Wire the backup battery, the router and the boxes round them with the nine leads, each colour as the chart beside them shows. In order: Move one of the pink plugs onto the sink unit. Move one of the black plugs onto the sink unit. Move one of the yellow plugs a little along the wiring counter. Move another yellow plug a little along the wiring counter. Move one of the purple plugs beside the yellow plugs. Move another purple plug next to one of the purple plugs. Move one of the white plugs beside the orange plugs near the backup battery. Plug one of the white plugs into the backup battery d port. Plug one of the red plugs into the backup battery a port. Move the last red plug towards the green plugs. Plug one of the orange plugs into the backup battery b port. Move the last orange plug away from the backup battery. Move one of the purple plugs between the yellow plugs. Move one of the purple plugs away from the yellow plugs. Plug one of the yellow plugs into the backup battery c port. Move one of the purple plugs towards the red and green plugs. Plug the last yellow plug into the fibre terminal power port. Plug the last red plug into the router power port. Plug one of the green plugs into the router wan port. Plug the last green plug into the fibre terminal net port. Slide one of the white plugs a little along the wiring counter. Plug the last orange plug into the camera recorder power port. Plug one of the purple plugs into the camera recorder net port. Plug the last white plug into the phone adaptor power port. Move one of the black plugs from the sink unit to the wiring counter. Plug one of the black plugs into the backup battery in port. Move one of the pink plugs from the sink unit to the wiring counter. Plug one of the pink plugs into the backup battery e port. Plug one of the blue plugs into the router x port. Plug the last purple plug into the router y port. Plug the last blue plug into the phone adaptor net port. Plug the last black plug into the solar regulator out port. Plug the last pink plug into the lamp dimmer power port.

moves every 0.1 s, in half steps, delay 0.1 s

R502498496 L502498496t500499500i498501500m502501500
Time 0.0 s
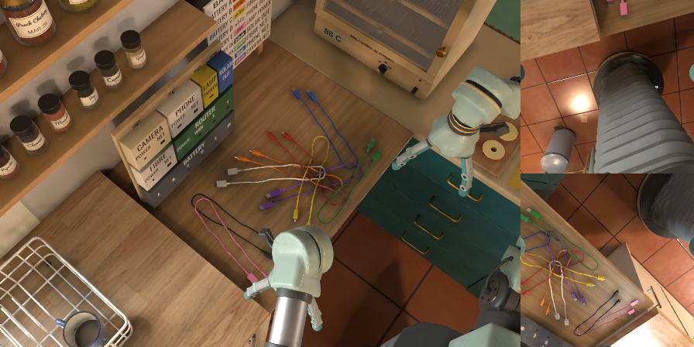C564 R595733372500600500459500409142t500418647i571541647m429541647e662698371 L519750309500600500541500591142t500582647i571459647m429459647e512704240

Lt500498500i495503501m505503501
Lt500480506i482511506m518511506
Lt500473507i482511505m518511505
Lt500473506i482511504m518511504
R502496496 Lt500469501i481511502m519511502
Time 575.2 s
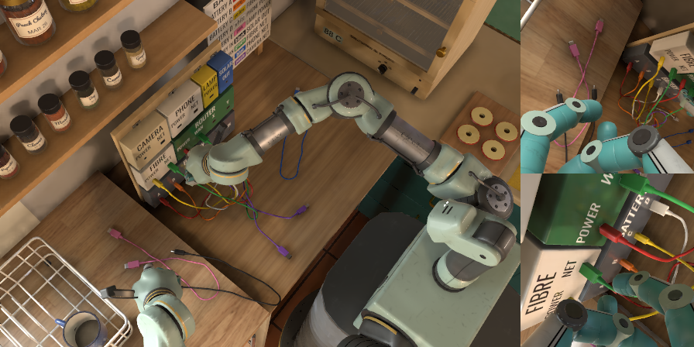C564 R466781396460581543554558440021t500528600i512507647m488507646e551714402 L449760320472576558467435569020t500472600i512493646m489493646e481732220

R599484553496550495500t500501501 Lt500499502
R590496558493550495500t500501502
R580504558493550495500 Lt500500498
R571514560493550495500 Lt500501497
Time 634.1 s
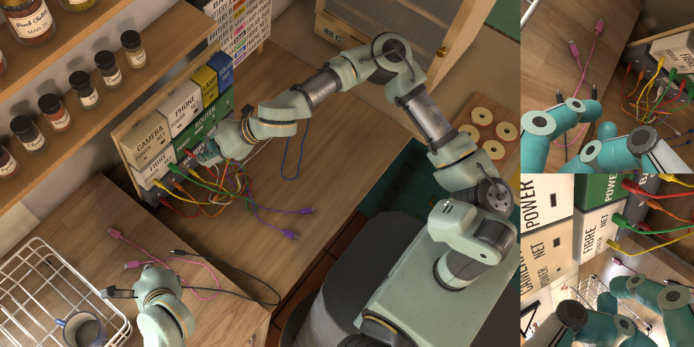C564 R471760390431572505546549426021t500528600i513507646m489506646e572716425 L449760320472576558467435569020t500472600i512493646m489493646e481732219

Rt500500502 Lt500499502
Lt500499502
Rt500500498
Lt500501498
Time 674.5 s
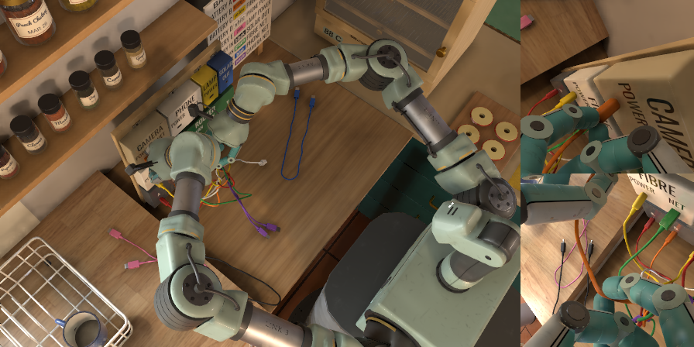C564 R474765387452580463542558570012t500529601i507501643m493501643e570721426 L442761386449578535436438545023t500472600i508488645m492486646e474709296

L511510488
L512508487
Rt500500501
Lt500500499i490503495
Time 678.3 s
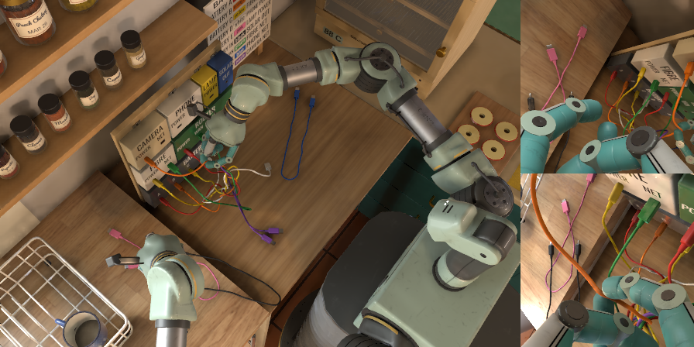C564 R472775393454581463550558564012t500528602i507500643m493501643e569727427 L449756329469576556463436567021t500472600i512493646m488493646e478725225

Rt500499498 L502516446
R504498502 L504508473t500499502
Lt500499502
hold
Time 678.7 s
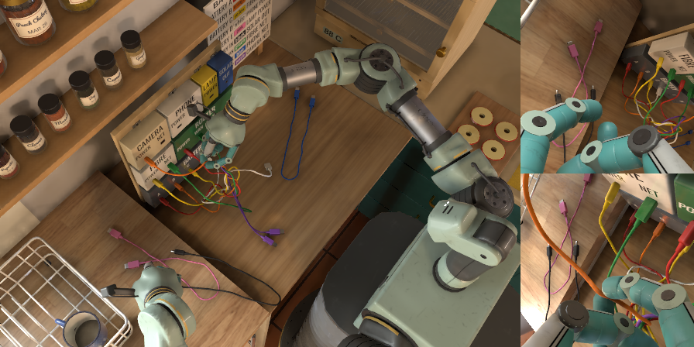C564 R472775393454581463551558564012t500528600i507500643m493501643e569727427 L449759320472576558466435568021t500472601i512493646m488493646e481731219

Rt500500501 Lt500500498
L503496500500502500500
Rt500501502 Lt500501498
hold
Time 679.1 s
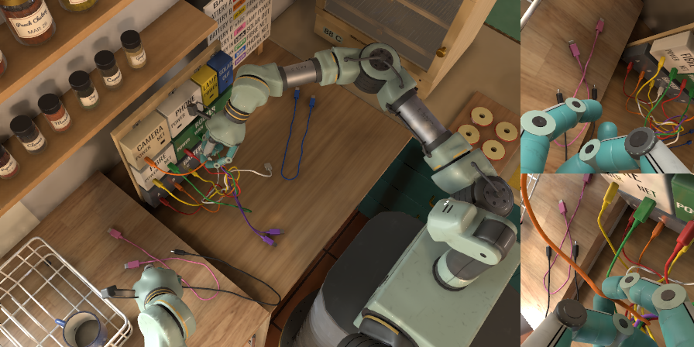C564 R472775393454581463551558564012t500528601i507500643m493501643e569727427 L449760320472576558467436569021t500472600i512493646m488493646e481731219

hold
Rt500500498i507508504m493508504 Lt500500501
Ri510509504m491509504
Rt500499498 Lt500500502
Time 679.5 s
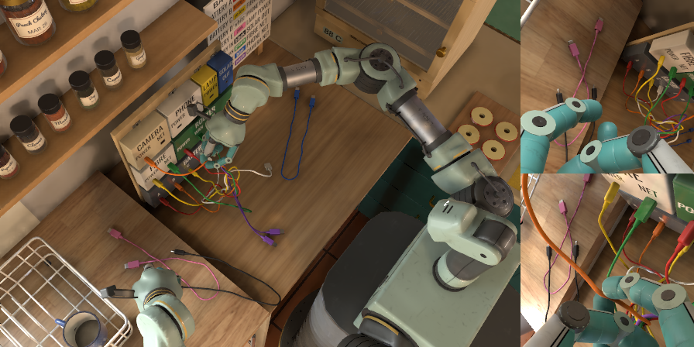C564 R472775393454581463551558564015t500528601i509503644m491503644e569727427 L449760320472576558467435569021t500472600i512493646m488493646e481731219

Lt500500502
hold
Rt500500501i501501500 Lt500500498
hold
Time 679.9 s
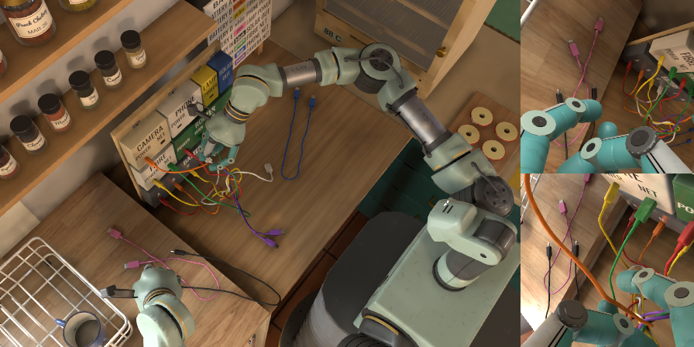C564 R472775393454581463551558564028t500528600i517509647m484509647e569727427 L449760320472576558467435569021t500472601i512493646m488493646e481731219

Rt500501502
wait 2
Lt500500501
hold
R507490502499498498500 Lt500500502
R510480502499496498500
R518466503499492496500
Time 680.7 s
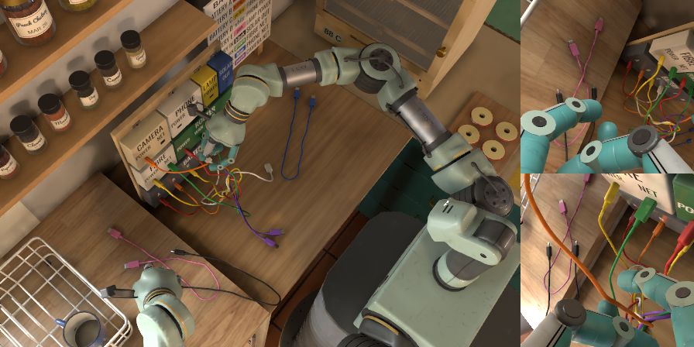C564 R472775393454581463551558564028t500529602i517509647m484509647e569727427 L449760320472576558467435569021t500472601i512493646m488493646e481731219

R530456501500488494500 Lt500500498
R550458497501480492500
R570468491503470487500
R588484484506462485500
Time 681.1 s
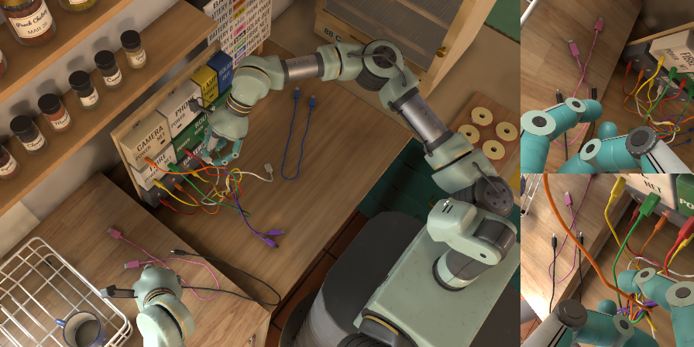C564 R477769393460582460548556567028t500529602i517509647m484509647e572723428 L449760320472576558467435569021t500472600i512493646m488493646e481731219

R598498480506458482500
R603512479509454482500 Lt500500501
R603522479513452484500
R601538480515452487500 Lt500500502
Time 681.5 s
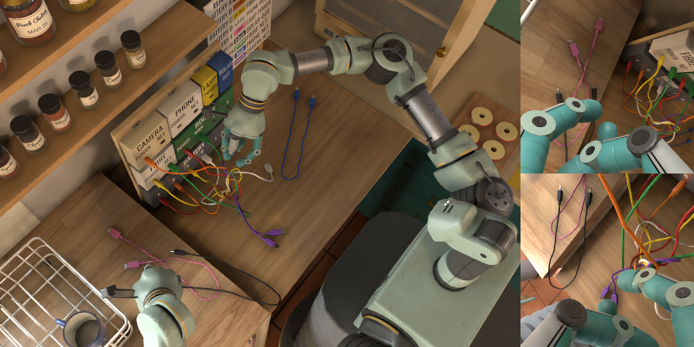C564 R492769390477587456536550579028t500529602i517509647m484509647e576720430 L449759320472576558467435569021t500472600i512493646m488493646e481731219

R597552481516452491500 Lt500500502
R592566483516452494500
R588576486517450496500 Lt500500498
R582580489517452496500
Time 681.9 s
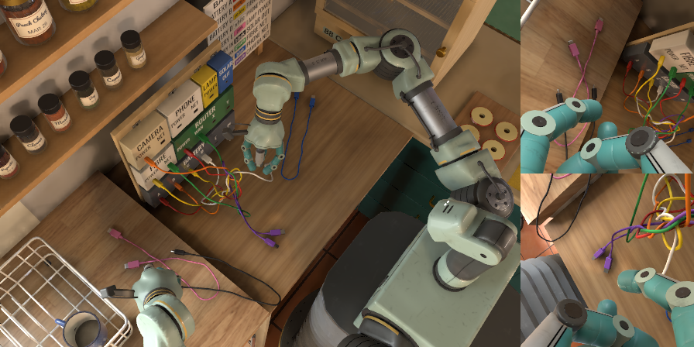C564 R508778387493591460515540590028t500529602i517509647m484509647e580721432 L449760320472576558467435569021t500472602i512493646m488493646e481731219

R573578491516456497500
R558562491512466498500
R540544492508476501500
R523524496 Lt500500501
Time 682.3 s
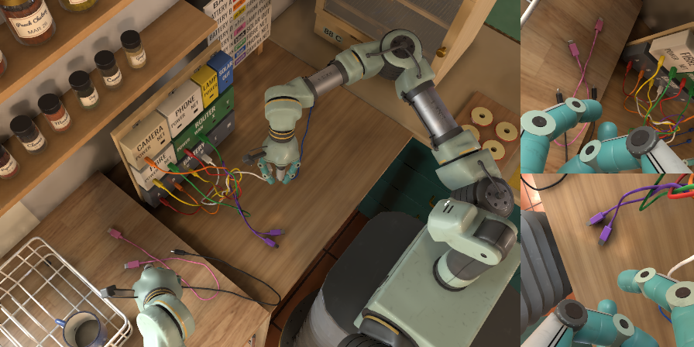C564 R519790386503594467494533594028t500529602i517509647m484509647e581724434 L449760320472576558467435569021t500472600i512493646m488493646e481731219

hold
Lt500500502
Lt500500502
hold
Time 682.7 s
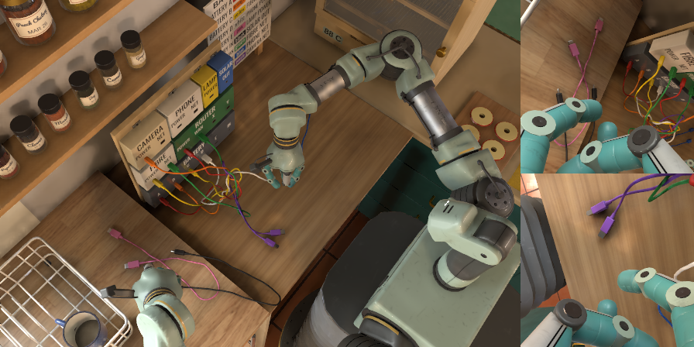C564 R521792386503595469490531594028t500529602i517509647m484509647e582724434 L449760320472576558467435569021t500472601i512493646m488493646e481731219

Lt500500498
hold
R504496502 L506498500
R507496505499506498500 L511500504500504500500
R509494511497512500500 L519504513497512500500
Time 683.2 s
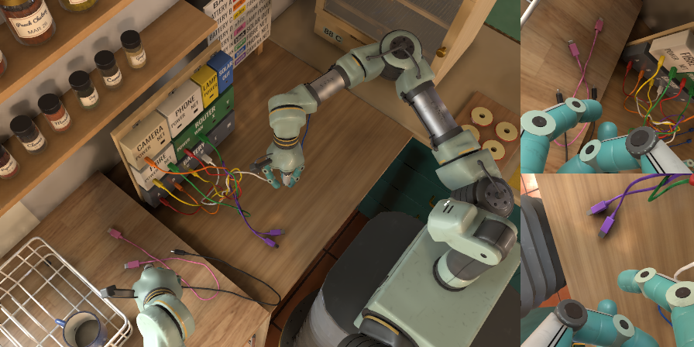C564 R521792386503595469490531594028t500529602i517509647m484509647e582724434 L449760320472576558467435569021t500472600i512493646m488493646e481731219

R514494520494524500500e528500515 L533512527496524498500t500500501e491486518
R519492529493534501500 L546520540494534500500e486480527
R522492539493544501500 L557526549496544498500t500500502
R523490543491548502500 L563530554494548500500t500500502
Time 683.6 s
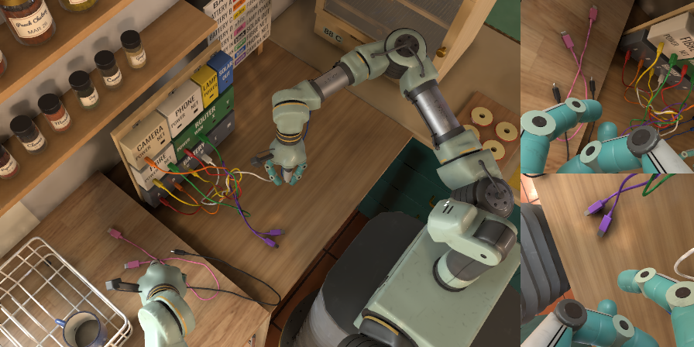C564 R522792389499594466503534594028t500529602i517509647m484509647e588724437 L454762324480578560476437574021t500472601i512493646m488493646e480728222

R523490546491550502500 L566532554494550500500
R522490544490552503500 L566534554494550500500t500500498
R520492546490552503500 L566536554494552500500
R519492547490552503500 L563540554494552500500
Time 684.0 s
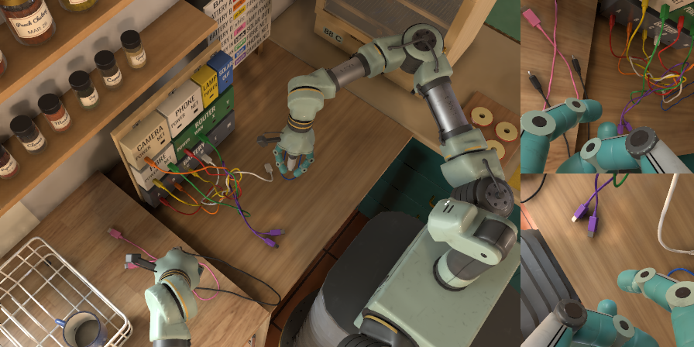C564 R525790396488592463528539588028t500529602i517509647m484509647e599727442 L464768333497580560497440580021t500472601i512493646m488493646e476727229

R519494547491550505500 L563542554494552500500
R517494548491550505500 L563542554493552501500
R516494547492550506500 L564544551493550501500t500500501e470492580
R516494547492552506500 L564544551494552502500e471494584
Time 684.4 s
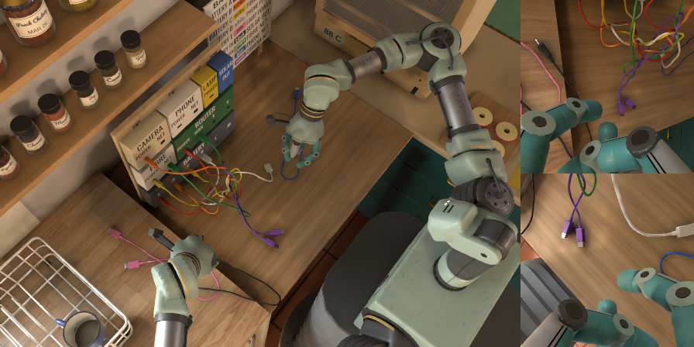C564 R527790404476590464550544574028t500529602i517509647m484509647e610729445 L474775342514582555520443580021t500472600i512493646m488493646e471725241

R517494546492552506500 L564548548494550502500t500500502e474498587
R516494547494552508500 L563550547494552502500t500500502e475504592
R515494545494550508500 L563552547495550504500
R515494545495550509500 L561552545495552504500t500500498
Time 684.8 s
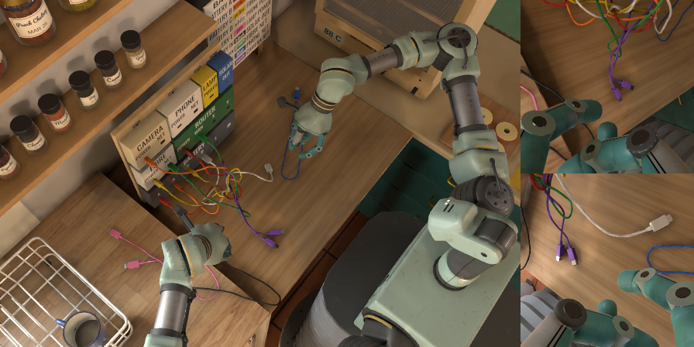C564 R529789411462587469568549555028t500529602i517509647m484509647e621731446 L484783350527584546543446573021t500472602i512493646m488493646e467725254

R515494545495550509500 L559554545495550504500
R515494545495552509500 L559558542495552504500
R515494545495552509500 L558560541495550504500
R513494544498552510500 L556562539497550505500
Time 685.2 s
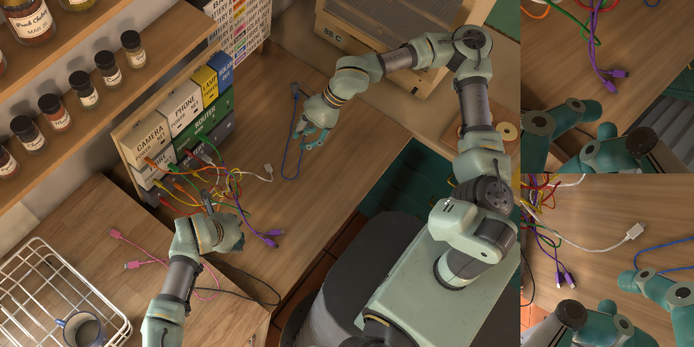C564 R530788419451584479578554533028t500529602i517509647m484509647e630733446 L494792357537586535563450559021t500472600i512493646m488493646e464728270

R513494544498550510500e537504498 L551566538498550504500t500500501
R513494544499550511500e530500496 L546570537498552504500
R513494544499552511500e529502497 L538574533500552506500t500500502
R513494541501552510500 L533576530498550507500t500500502
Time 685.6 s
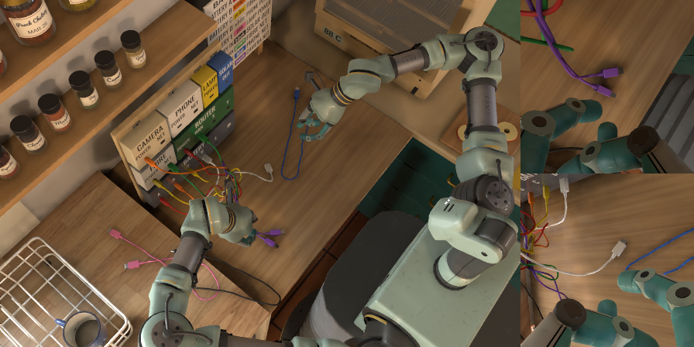C564 R532788427442581493580558510028t500529602i517509647m484509647e636734446 L502803363543588522578452540021t500472600i512493646m488493646e464733285

R513494541501550510500 L522576526498548507500
R512492537501546510500 L512572521500544506500t500500498
R510494531501538507500 L504558515500536506500
R507494520502528506500 L499540508501526504500
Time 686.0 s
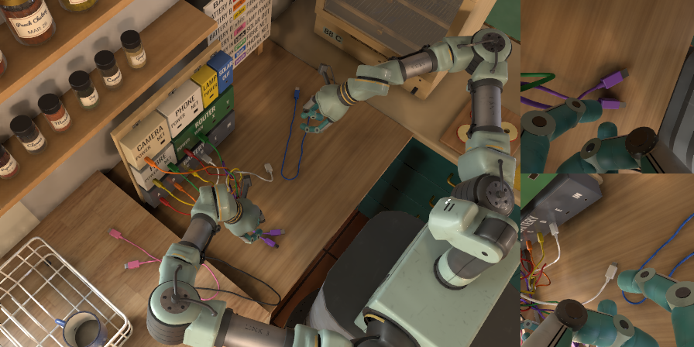C564 R534787435438578509577563488028t500529602i517509647m484509647e639735445 L505816367544589509588455518021t500472601i512493646m488493646e466740298

R503496510501518504500 L500522503
R503496503501508502500
L500502497500502500500t500500501
hold
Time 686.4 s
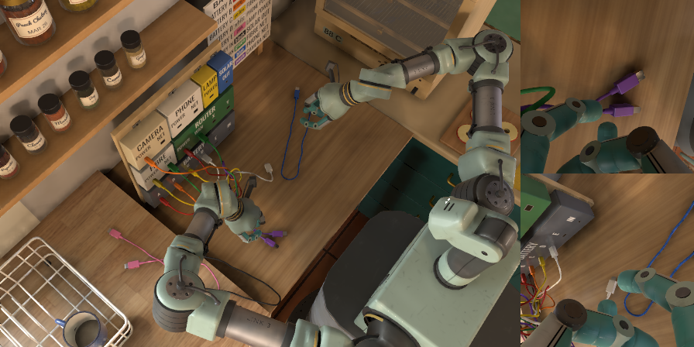C564 R535787437437576515574565481028t500529602i517509647m484509647e640735445 L505820368543590505589457510021t500472600i512493646m488493646e467741300

Lt500500502
Lt500500502
hold
Lt500500498
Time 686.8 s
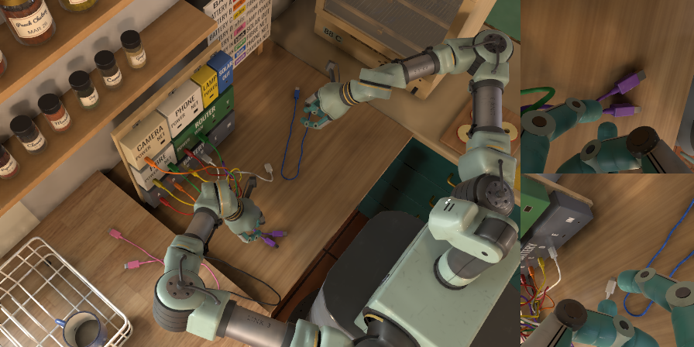C564 R535787437438577515574564481028t500529602i517509647m484509647e640735445 L505820368543590505589456510021t500472602i512493646m488493646e467741301

R499498493 L499498496
hold
R498498494
hold
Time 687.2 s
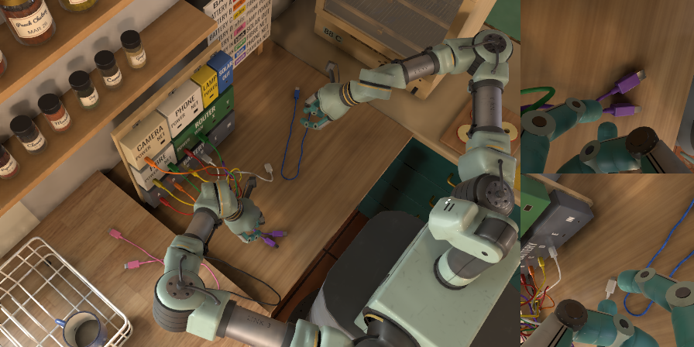C564 R534787437438577515574564481028t500529602i517509647m484509647e639735445 L505820368543590505589456510021t500472600i512493646m488493646e467741300

Lt500500501
Lt500500502
Lt500500502
Lt500500502i506496500m494496500
hold
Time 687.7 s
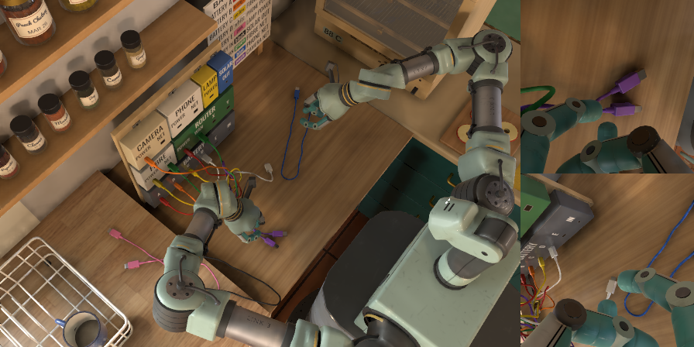C564 R534787437438577515574564481028t500529602i517509647m484509647e639735445 L505820368543590505589456510022t500472602i512493646m487493646e467741300

Lt500500498i506497500
hold
hold
hold
hold
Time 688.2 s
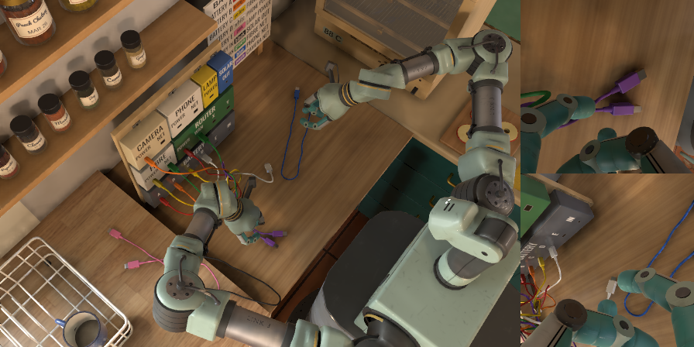C564 R534787437438577515574564481028t500529602i517509647m484509647e639735445 L505820368543590505589456510030t500472600i518490646m482490646e467741300

Lt500500501
hold
Lt500500502
Lt500500502
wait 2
L507498496500494503500
L516500497499488508500
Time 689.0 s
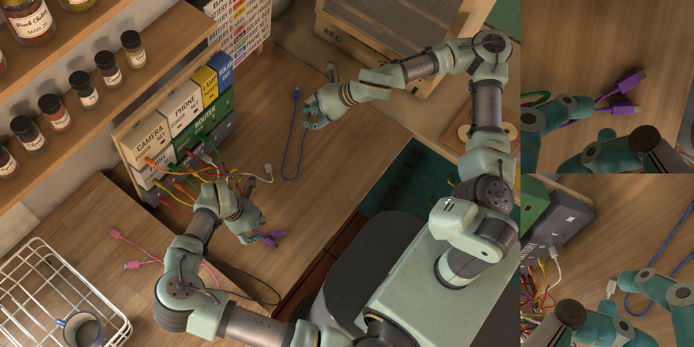C564 R534787437438577515574564481028t500529602i517509647m484509647e639735445 L505820368543590505589456510031t500472602i518490646m482490646e467741300

L527502495497478515500
L540504495495470519500e509466516
L546504495495464522500
L550504494494462524500
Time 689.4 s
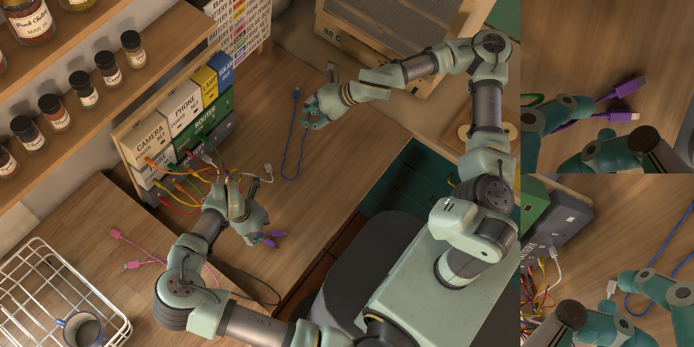C564 R534787437438577515574564481028t500529602i517509647m484509647e639735445 L509821368535593508591464522031t500472603i518490646m482490646e468737302

L549506496492462522500
L548510499494464521500
L543520501494472515500
L538528505496480511500
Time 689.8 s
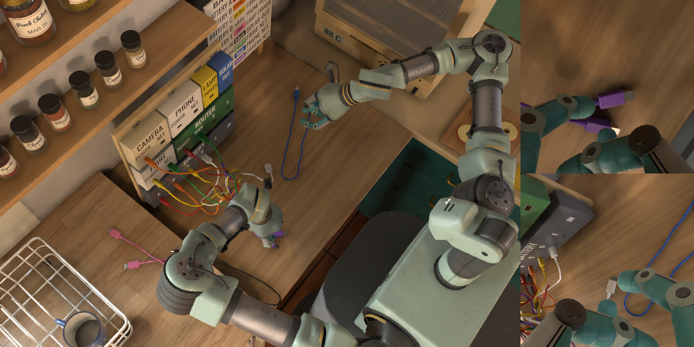C564 R534787437438577515574564481028t500529602i517509647m484509647e639735445 L516823368522597510588476541031t500472602i518490646m482490646e472732310

L527534504
L518534503
L510528499
L504520499
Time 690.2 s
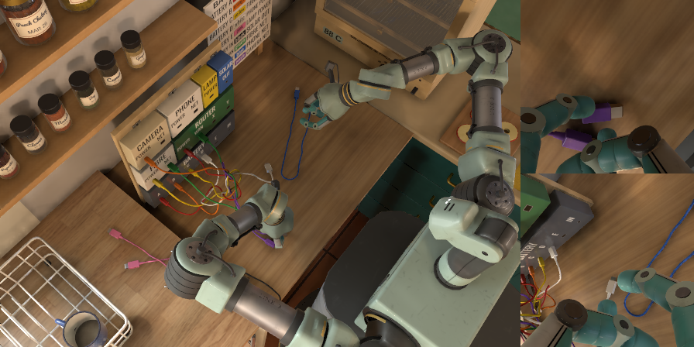C564 R534787437438577515574564481028t500529602i517509647m484509647e639735445 L521828369518598510586480547031t500472603i518490646m482490646e474735315

L500512497
hold
hold
Li500499501m499499501
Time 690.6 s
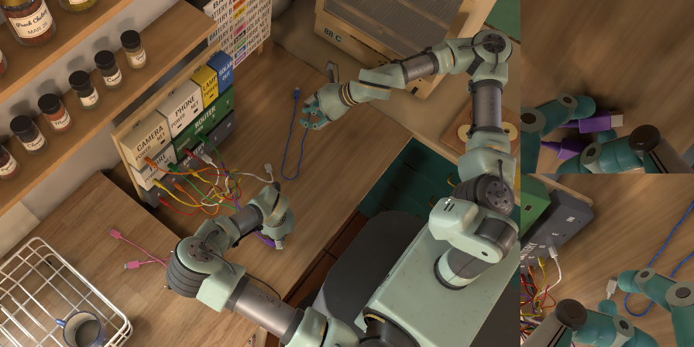C564 R534787437438577515574564481028t500529602i517509647m484509647e639735445 L521830369518598510586480547030t500472603i518490646m482490646e474736315

Li500498502m499498502
Li501497502
Li488506497m512506497
Li486507495m514507495
Lm512506495
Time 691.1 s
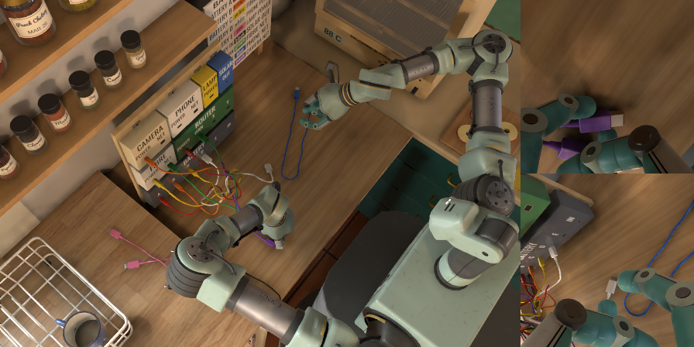C564 R534787437438577515574564481028t500529602i517509647m484509647e639735445 L521830369518598510586480547025t500472602i514492646m485492646e474736315

Li492501497m508501497
Li493499498
R502496496
hold
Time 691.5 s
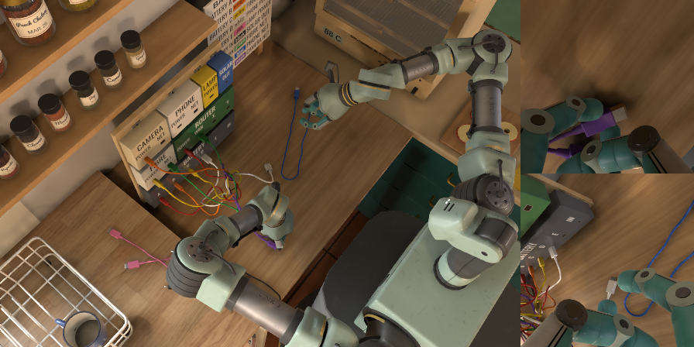C564 R534787437438577515574564481028t500529602i517509647m484509647e639735445 L521830369518598510586480547022t500472603i513494646m486495646e474736315

hold
hold
hold
L498500494
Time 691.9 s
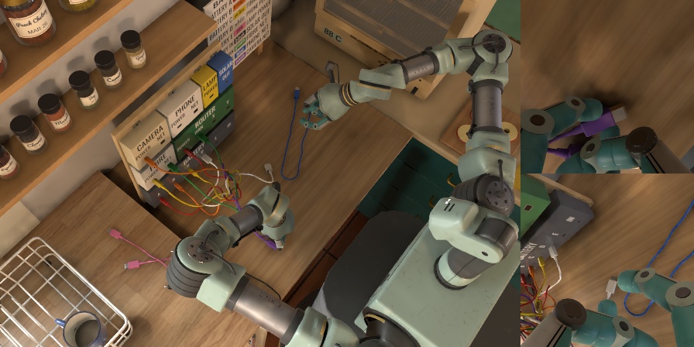C564 R534787437438577515574564481028t500529602i517509647m484509647e639735445 L521830369518598510586479547022t500472602i513494646m486495646e474736315

L494498492
L484498487
L475496482
L468494477
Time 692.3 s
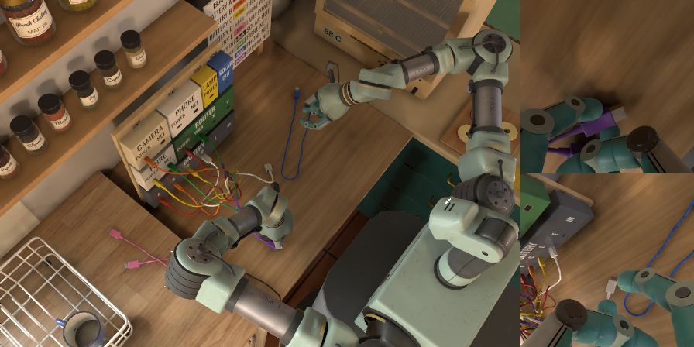C564 R534787437438577515574564481028t500529602i517509647m484509647e639735445 L519830368518598510586479547023t500472602i513494646m486495646e473736313

L464492476
L461484475
L465476477
L476464487500498500500
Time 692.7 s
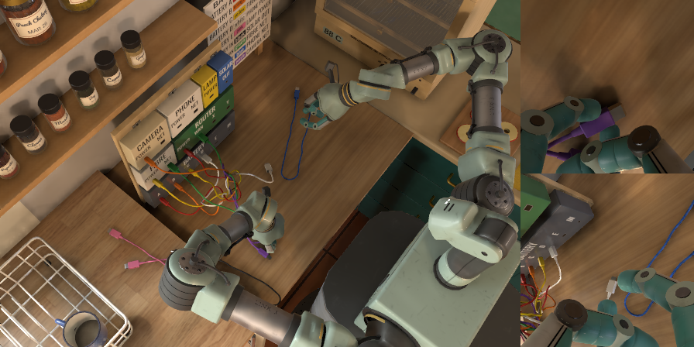C564 R534787437438577515574564481028t500529602i517509647m484509647e639735445 L513829365518598510586479547023t500472603i513492646m486495646e470735308

L493456498500496500500i493502497
L517456520500490500500t500500499
L538466542500484500500
L552488566500478500500
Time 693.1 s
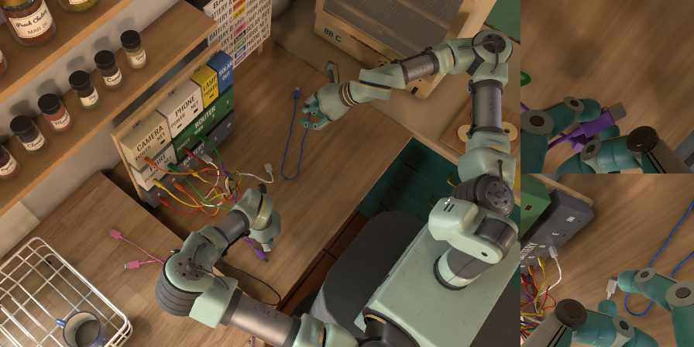C564 R534787437438577516574564481028t500529602i517509647m484509647e639735445 L513822367518598511584479551023t500472602i513492646m486495646e471731308

L557508577500476500500
L552528574500476500500
L543534561500480500500
L532536541500486500500
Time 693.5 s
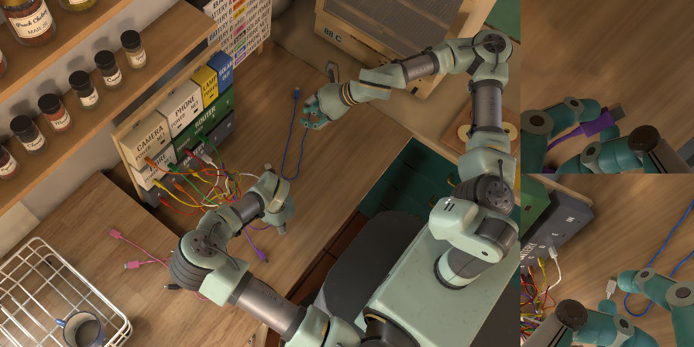C564 R534787437438577515574564481028t500529602i517509647m484509647e639735445 L522825379516598512576480561023t500472602i513492646m486495646e477735320

L522530526
L513524513502496499500e512516521
L507516505e507510512
Le505508509
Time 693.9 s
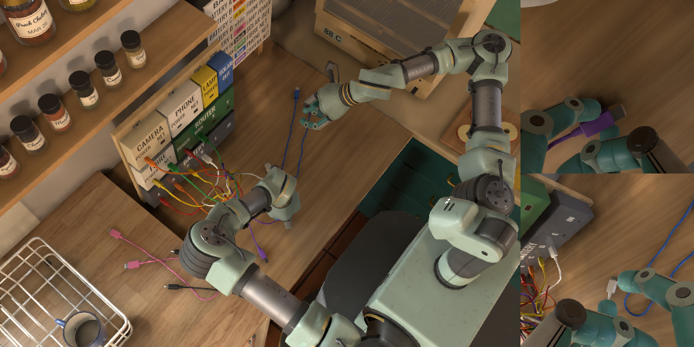C564 R534787437438577515574564481028t500529602i517509647m484509647e639735445 L524830383516598513574479564023t500472602i513493646m486495646e479738325

hold
Lt500500501
hold
hold
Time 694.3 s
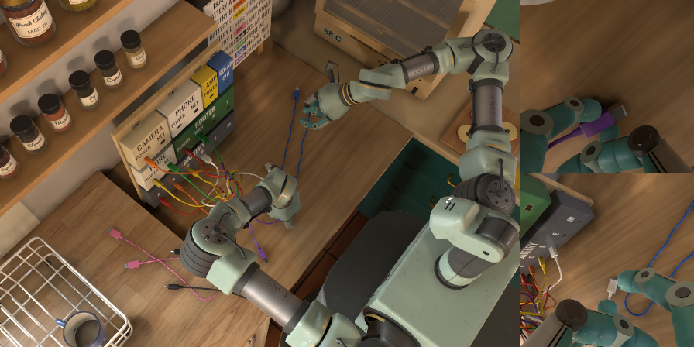C564 R534787437438577515574564481028t500529602i517509647m484509647e639735445 L524830383516598513574479564023t500472602i513493646m486495646e479738325

hold
Li508495499m492495499
Lt500500499i507496499m493496499
L500500497i507496498m493496498
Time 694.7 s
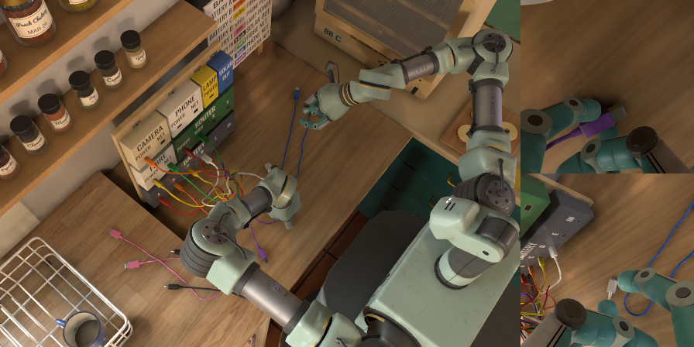C564 R534787437438577515574564481028t500529602i517509647m484509647e639735445 L525831383516598513574479564028t500472602i516491644m482492645e479738325

Li509495500m491495499
Lt500500501i511494502m491496501
Lt500500501i510494504m498499502
Li504497504m504502503
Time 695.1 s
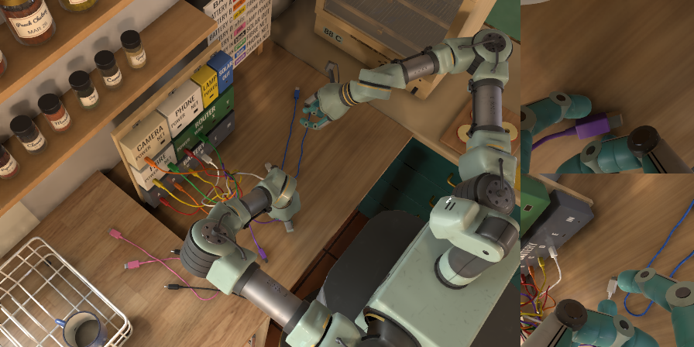C564 R534787437438577515574564481028t500529602i517509647m484509647e639735445 L525830383516598513574479564039t500472602i523487644m475489645e479738325

Li496501503m508504502
Li492503502m508504502
Li492503501m509504500
Li491504501m502501500
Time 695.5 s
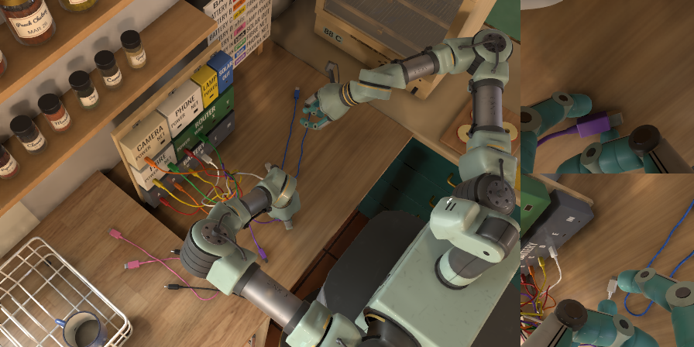C564 R534787437438577515574564481028t500529602i517509647m484509647e639735445 L524830383516598514574479564029t500472603i518490647m483493647e479738325

L503504495500500500500i493502500m499499498
L503502495i498500500m493496499
Li503496499m493496499
Li507494499m494497499
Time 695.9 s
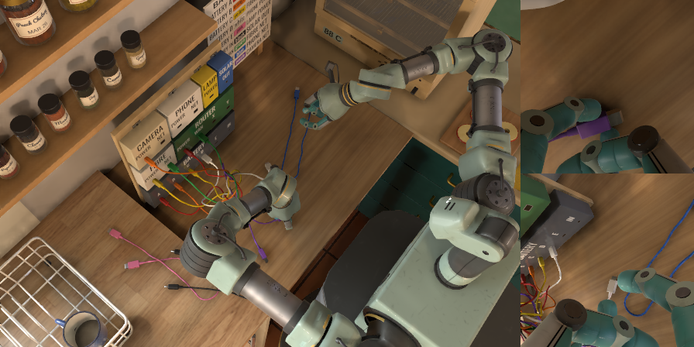C564 R534787437438577515574564481028t500529602i517509647m484509647e639735445 L524830383515598514574479564028t500472603i514492646m480491645e479738325

Li507494499m498499500
L502496496i507495499
L500490497i510495500m502501502
L497482497502502499500i509496502m504502502
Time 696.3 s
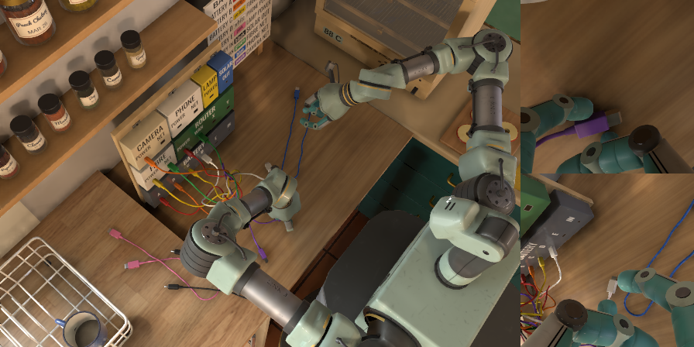C564 R534787437438577515574564481028t500529602i517509647m484509647e639735445 L525830383516598513574479564035t500472603i521487644m478490645e479738325

L492472494506504495500i502501502m503501502
L485470489509508489500i496503502m502499501
L485476489509508489500m500498500
L489486491
